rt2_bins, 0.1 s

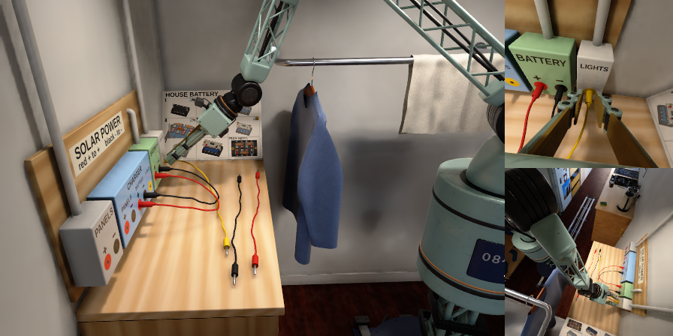R 9 -965 118, 22 -72 -65, -96 -29 0, 28. Base. Camera 935 -406 541, -87 -26 -41, -28 96 -2

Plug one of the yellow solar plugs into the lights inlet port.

0 128 128 128 128 128 128 211 128 128 128
